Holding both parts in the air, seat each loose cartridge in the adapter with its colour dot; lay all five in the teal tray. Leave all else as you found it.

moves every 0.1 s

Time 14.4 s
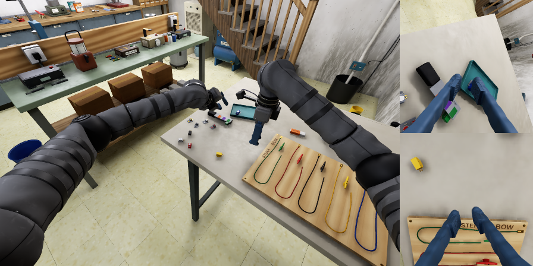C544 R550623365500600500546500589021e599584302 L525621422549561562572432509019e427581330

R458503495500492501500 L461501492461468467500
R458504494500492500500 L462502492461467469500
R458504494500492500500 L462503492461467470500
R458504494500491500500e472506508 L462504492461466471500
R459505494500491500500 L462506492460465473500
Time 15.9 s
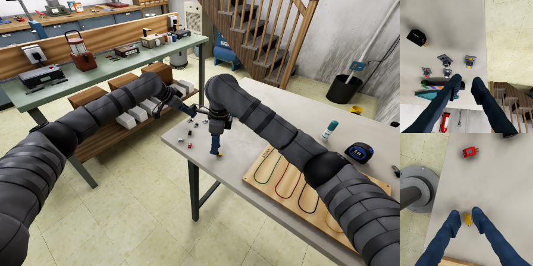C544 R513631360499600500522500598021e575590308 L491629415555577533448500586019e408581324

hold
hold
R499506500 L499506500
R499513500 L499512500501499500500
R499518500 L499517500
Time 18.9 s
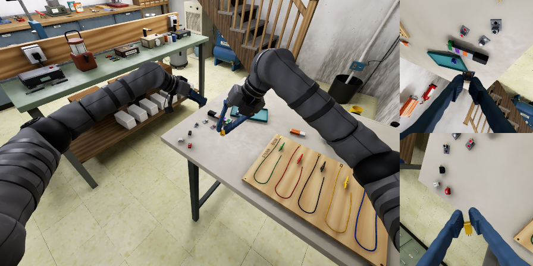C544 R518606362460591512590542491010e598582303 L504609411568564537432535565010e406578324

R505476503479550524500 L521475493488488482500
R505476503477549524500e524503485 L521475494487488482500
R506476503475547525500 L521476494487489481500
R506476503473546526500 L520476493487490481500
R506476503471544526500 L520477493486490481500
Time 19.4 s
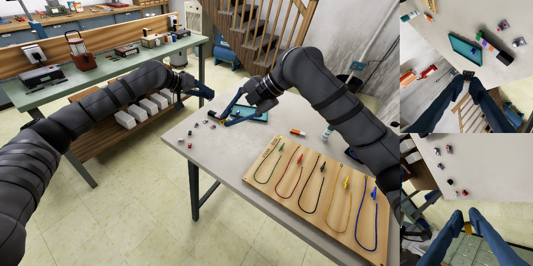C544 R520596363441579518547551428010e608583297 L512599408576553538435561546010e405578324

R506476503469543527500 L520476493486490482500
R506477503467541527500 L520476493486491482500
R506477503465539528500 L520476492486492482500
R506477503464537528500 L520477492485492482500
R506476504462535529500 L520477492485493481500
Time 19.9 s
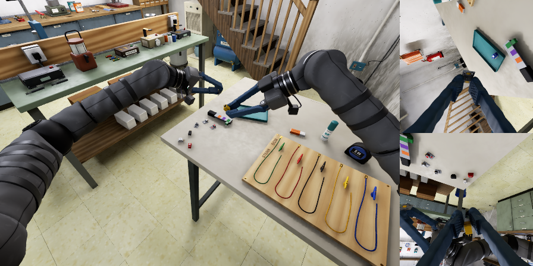C544 R522587364426563522486517402010e616583291 L520590406583541538448582525010e406579324

R507476504461534529500 L521477492485493481500
R507476504460532530500 L521476491484494481500
R507476504458529530500 L521476491484494482500
R508476504457527530500 L520476491484495482500
R508476504456524531500 L521476490484495482500e505500502
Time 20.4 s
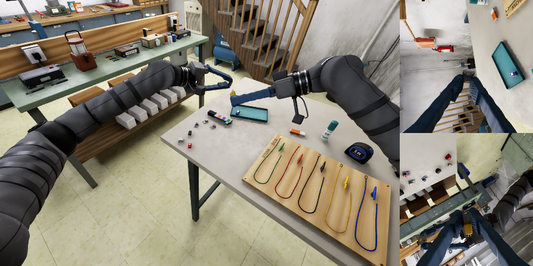C544 R525578366414544525454453425010e622583285 L528581402588528538469595502010e408581325

R508476505455522531500 L521475490484496481500e505500502
R508476505454520532500 L522474488484497482500e506499502
R509475506453518531500 L523473487484497482500
R510475506453515532500 L523473485485498484500
R511473507453513532500 L521473484487498486500
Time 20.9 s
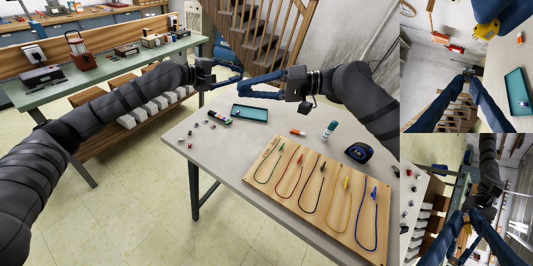C544 R528568368407523528471406481010e626583281 L536571398591515538492598480010e410580326

R513471511454510530500 L517474481491499490500
R515469515458507528500e496504503 L513477478
R515475520471504520500e490505509 L507483480497500497500
R513485521e486508512 L502490484
R508494516493501505500e489506510 L500495490
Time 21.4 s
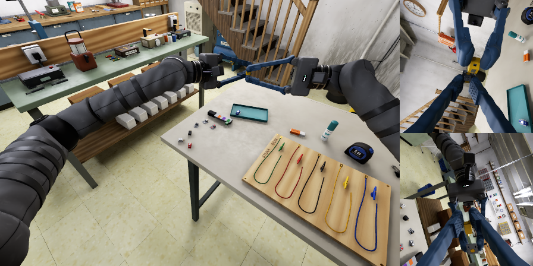C544 R533559374404507528500403525010e625584282 L540564391592511537499596474010e410577326

R504498510
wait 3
R500500500
hold
R500501502
R501502504500500501500
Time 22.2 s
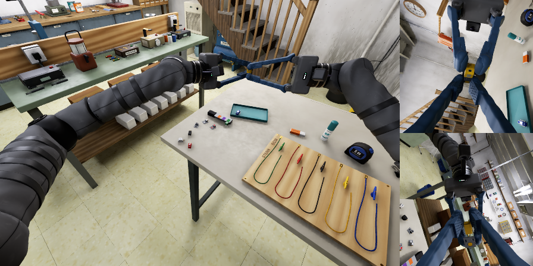C544 R534559376404507529501404527010e623585284 L540563390592511537499596474010e409577326

R501503505
R502503506e493506504
R502502505e492507504
R502502505e492508504
R502502504e494505504
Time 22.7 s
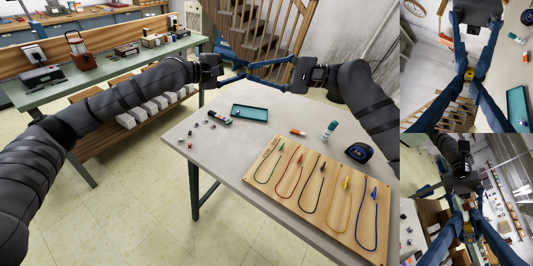C544 R535560378404506529502404527010e621587285 L540563390592511537499596474010e409577326

R501501504
R502501505
R502501505
R502502506
R502502507 L500499498
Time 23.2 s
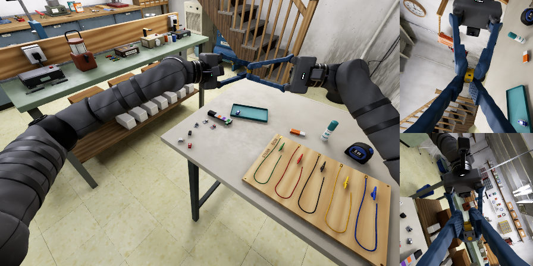C544 R535561379404506528502404527010e619588286 L540564390592511538499596474010e409577326

R503503508
R503504509
R503504509
hold
R502503506
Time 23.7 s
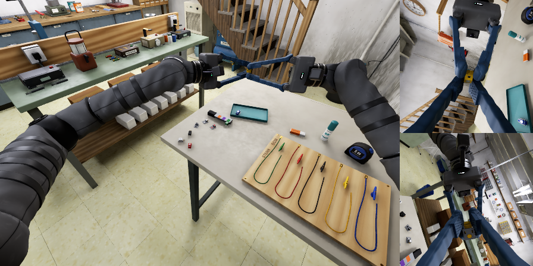C544 R535561381404506528502404527010e618588287 L540564391592512538499596474010e410577326

hold
R503502504
R502501502
R502500499
R501499498
R500499497
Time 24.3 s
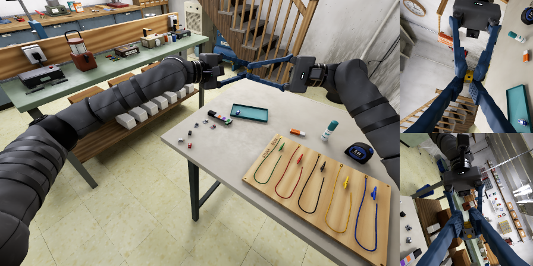C544 R535561380404506528502404527010e618588287 L540564390592512538499596474010e410577326

R500499497
hold
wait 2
R500500500500500500511
hold
hold
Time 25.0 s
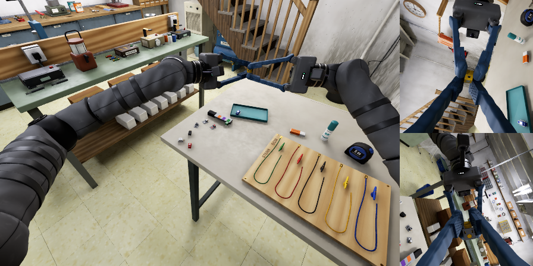C544 R535561380404506529502404527010e619588286 L540563389592511537499596474010e409577326

hold
hold
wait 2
R503498495
R509496488
R516498483501501498500 L499503503502499502500
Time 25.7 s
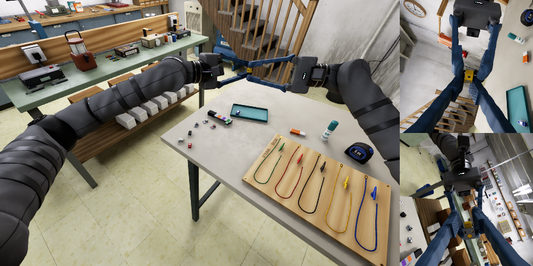C544 R536560379404506529502404527021e620588285 L540563389592511537499596474010e409577326

R521502483502503495500 L497508507505499504500
R528513488504506489500 L497517514511497510500
R535525495507511481500 L500528522517496516500
R541536502509514474500 L505537527522495522500
R544542507510515469500 L510542529525495526500
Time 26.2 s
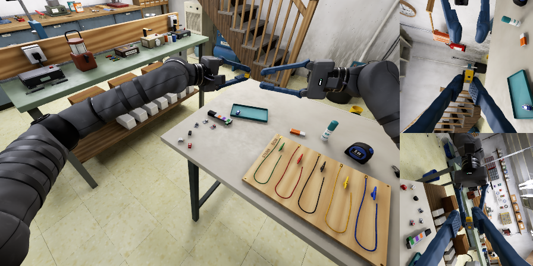C544 R547566375410519539488403521021e629585276 L540570395589518542486598488010e411577327

R544545511510515467500 L512544530526496528500
R543545513509515465500 L514544529526497530500
R543546514508514464500 L515545529525498531500
R542546515507513463500 L515545529524499532500
R542546516506512463500 L516546528523500532500
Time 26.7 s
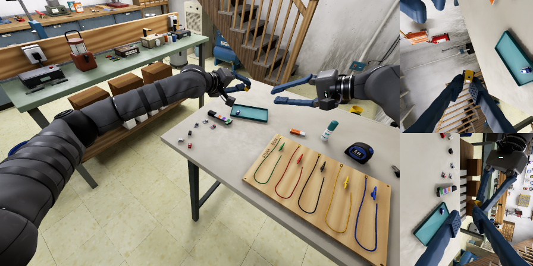C544 R564584379435550558449415516021e636579269 L545588406577534554449584520010e423576330

R542547517504511463500 L516546528522501533500e542489508
R542546517503510462500 L517547528521502534500
R541546517501510462500 L517547528520503534500
R541546517500509461500 L517548527518504535500
R540546517498509461500 L517550526517505535500
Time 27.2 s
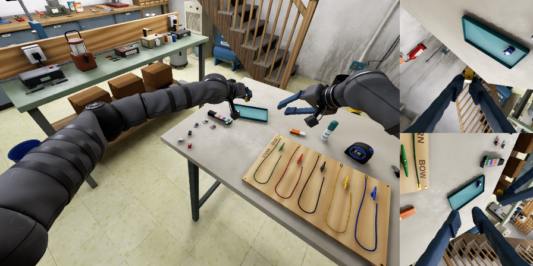C544 R579602386474570566417449522021e635577271 L552606417561548563421546541010e441572333

R539545517496508462500 L517551525515506535500
R538543517495508463500 L517550524513506533500
R532537515495506468500 L513544519510505527500
R525528511495505475500 L509535513507504519500
R516518507496504483500 L505523507504502511500
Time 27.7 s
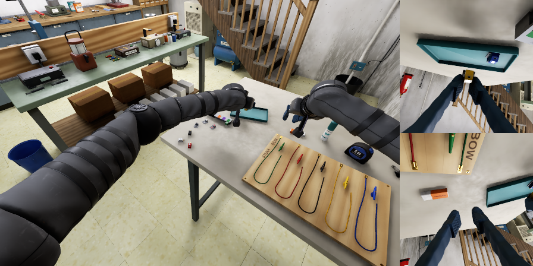C544 R593618392514576563405491531021e628578280 L558624426545558568415504552010e465572329

hold
hold
hold
hold
L500502500
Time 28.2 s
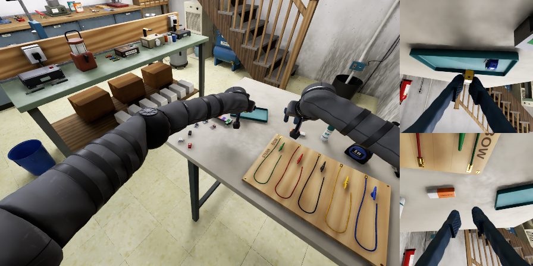C544 R595620393521576561406500533021e626579283 L558627426542559569415499553010e469574328

L501506500
L501511500
L501515500
L500516500
L500514500
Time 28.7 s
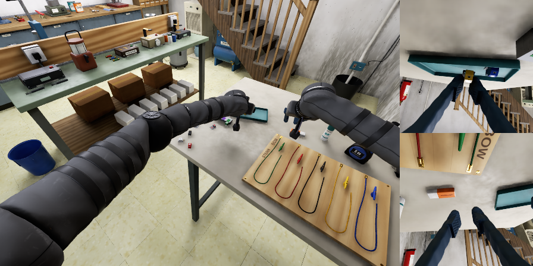C544 R595620393521576561406500533021e626579283 L559631426543559569415500553010e470576327

L500510501
L500506500
L500503500500500501510
L500501500500500501509
hold
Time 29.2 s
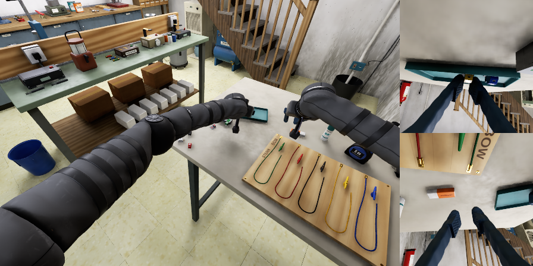C544 R595620393521576561406500533021e626579283 L559634426542559569415499553014e472577326

L500500500
L500499500
R495500501 L500490500e495491504
R489500502 L497480498499500500500
R478500504 L481471490495499501500
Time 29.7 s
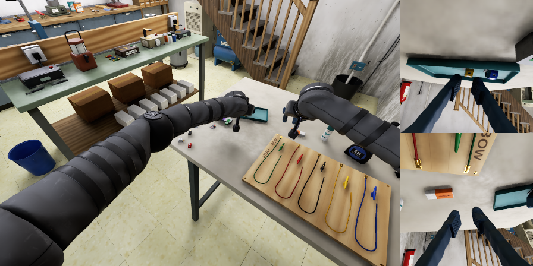C544 R593620393521576561406500533021e625579284 L558630426542559569415499553019e471575327

R469500505 L462468478489497502500
R462500506 L442474468482495504500
R458500506 L431482460477493506500e428469516
R457500506 L425491456473492508500
R457501506 L423497454471491509500
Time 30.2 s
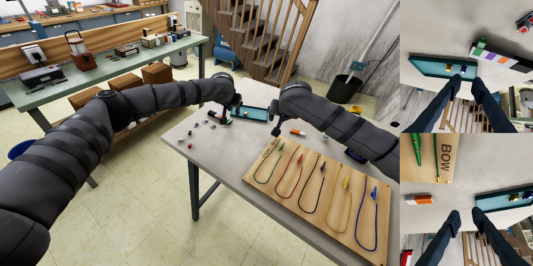C544 R579620395521576561406500533021e618580290 L536623414533577555411506545019e446565333

R457500506 L422502453469490510500
R457500506e474499520 L422505453468489511500
R456500506 L422507453468488512500
R457500506 L422510453468488513500
R457501506 L424513454470488514500e476484497
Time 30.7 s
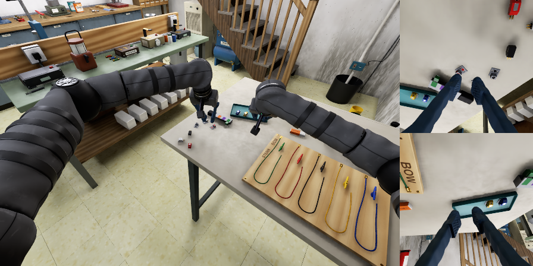C544 R562620398521576561406500533021e608581298 L506625396514596524404507528019e429557334

R460500506 L429516457472488514500
R467500505 L444517466478490512500
R476500504500499500500 L460516476483493509500
R486500502 L477512486
hold
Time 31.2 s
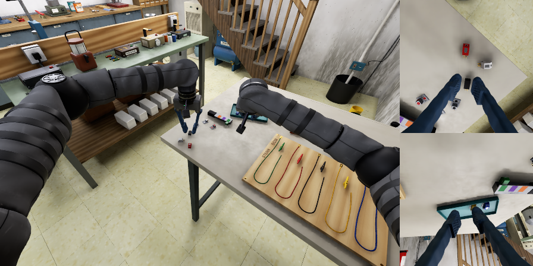C544 R551620399521577561406500533021e599581303 L488631386501600501401500516019e423555333

hold
L499501498499499501500
L500501499
hold
hold
L500506500
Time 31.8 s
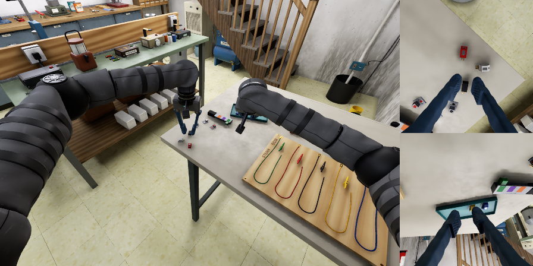C544 R551620399521576561405500533021e598581303 L487631385500600500401500515019e423555333

L500512500
L500517500
L500518500
L500515500
L500512500
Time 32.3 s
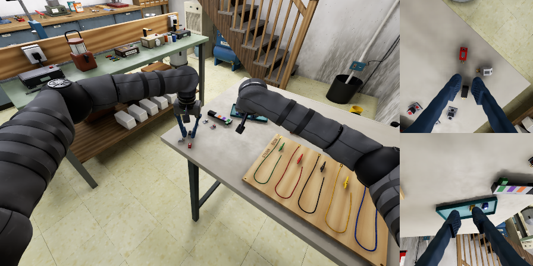C544 R551620399521576561405500533021e598581303 L487636385500600500401500516019e424558333

hold
L500504500500500500481
hold
hold
hold
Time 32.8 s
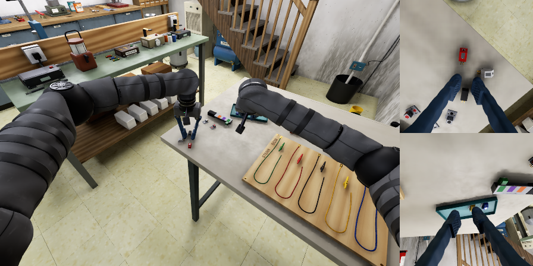C544 R551620399521576561405500533021e598581303 L487638385499600500401500515014e424559333

hold
hold
L500498500
L500490500
L500478501500499499500
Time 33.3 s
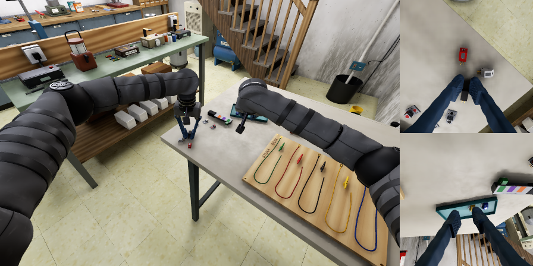C544 R551620399521576561405500533021e598581303 L487638385499600500401499516010e424559333

L498461507502492494500
L495448513503485488500
L492445518504476481500
R498500500 L491449520504470475500
R492500502 L491456521503467471500
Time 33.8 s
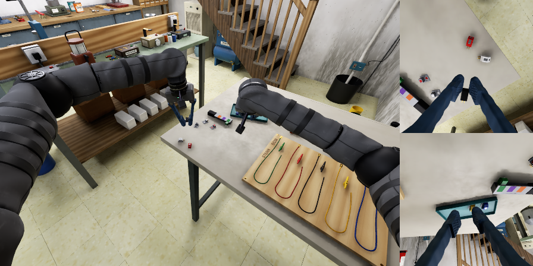C544 R551620399521576561405500532021e598581303 L486621390515599505401515495010e414552330

R483501503 L492461521501466469500
R467501505 L492464521498466467500
R454502507 L492466521496467466500
R443502509e452497518 L492467521493468465500
R438503510e446496518 L492468520491469464500
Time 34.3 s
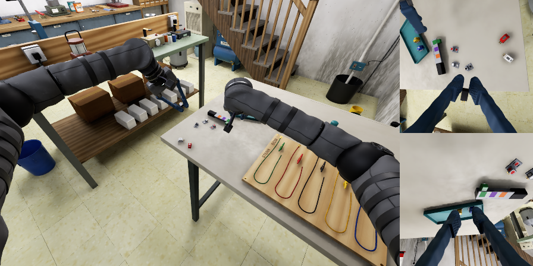C544 R539621401521577561405500532021e588581308 L483606398550585518428552454010e396555323

R436504510e443495516 L492469520489471463500
R435506509500500501500e440496513 L491470520487473463500
R435507509e438495510 L491471520485475462500
R436508509 L491472519484478461500
R438510509 L491473519483480461500
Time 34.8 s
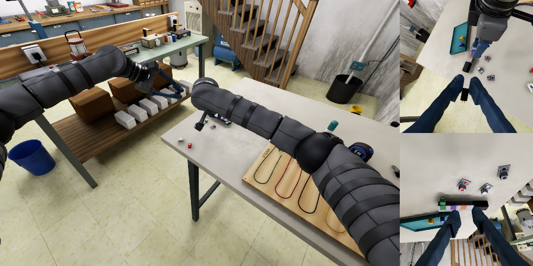C544 R514623405521577560406499533021e565579313 L480595405577557528480563425010e386562316

R442513508 L491474518483483463500
R455515506 L492479515485488469500e498533492
R469515504 L494484511489492477500e502531495
R484511502 L497491506493496486500
R492507501 L499496503
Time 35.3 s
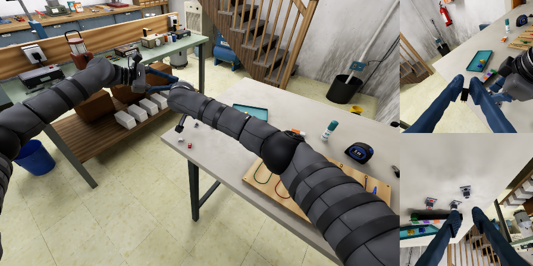C544 R497628408521577561406499533021e546578312 L477587410589531533515549414010e384573313

R497503500500500500500
hold
hold
hold
R499506500
R498512500
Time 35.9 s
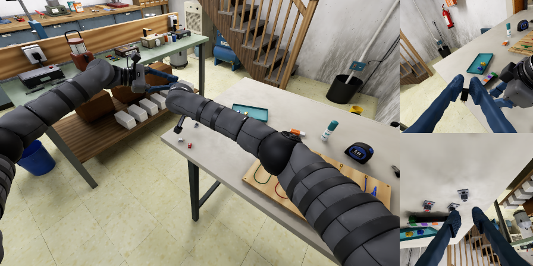C544 R496629408521577561406499533021e545579312 L477587411590529534517547414010e384575313

R498517499
R499518499
R499515500
R500512500
hold
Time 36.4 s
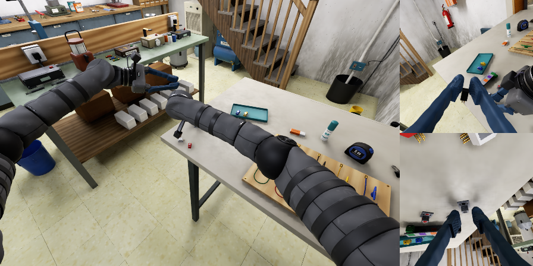C544 R496635408521577561406499533021e543581311 L477587411590529533517547414010e384575313

R500504500501500500479
hold
hold
hold
hold
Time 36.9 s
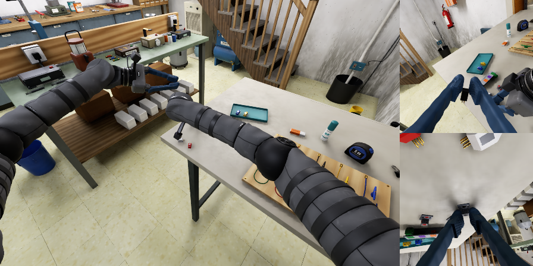C544 R496636408521576561406499533010e543582311 L477587411590529533517547414010e384575313

hold
R500498500
R500490500
R501480500500500501500
R503469501500501510500e524489507
R505462502501503520500
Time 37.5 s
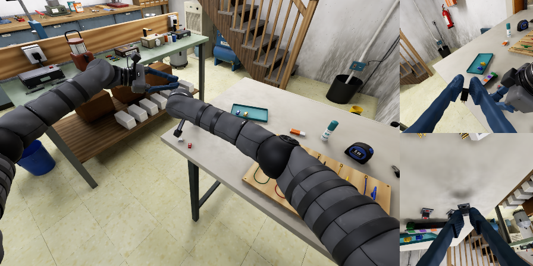C544 R496631408519577561406497533010e546580312 L477587411590529533517547414010e384575313

R507464502501504530500 L504499498
R506470502500505537500 L510498495500501500500e503504501
R507477502498506541500 L518496492500503500500e507507503
R506481502496506543500 L526495489500505500500
R507484501494506543500 L532494486500506500500
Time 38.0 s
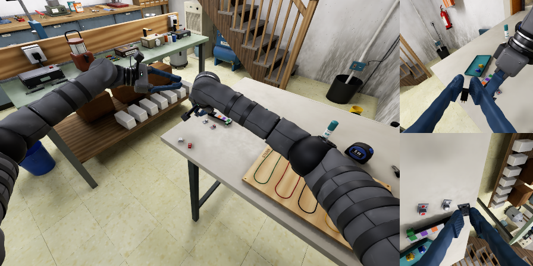C544 R498620408487579560419457540010e566582312 L481586409590529532515547413010e386576314

R506484501492506543500 L535493485500507500500
R507486501489505542500 L535493485500507500500
R507486501486504542500 L535494485500507500500
R507486500484503541500 L536495485500507500500
R508486500482503540500 L536495485500507500500
